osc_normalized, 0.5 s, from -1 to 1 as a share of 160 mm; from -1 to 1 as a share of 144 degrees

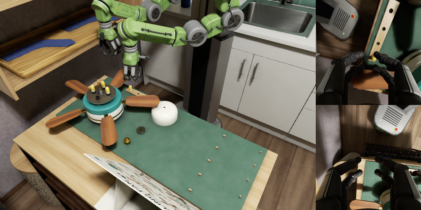R 462 -156 138, 0 0 -100, -45 89 0, 31, tips 18 -24 146, 18 23 146, -18 23 146, -18 -23 146. L 449 45 93, 0 0 -100, 82 57 0, 20, tips 19 19 146, 18 -17 146, -18 -17 145, -18 19 146. Base. Camera 887 878 786, -41 -59 -69, -81 59 -3

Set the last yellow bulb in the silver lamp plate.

[0.000, 0.000, 0.000, 0.000, 0.000, 0.000, 0.50, 0.000, 0.000, 0.000, 0.000, 0.000, 0.000, 0.000, 0.000, 0.000, 0.000, 0.000, 0.000, 0.090, 0.066, -0.099, 0.000, 0.000, -0.010, 0.65, 0.000, 0.052, 0.024, 0.000, -0.087, 0.040, 0.000, -0.080, 0.040, 0.000, 0.082, 0.037, 0.000, 0.000, 0.000]
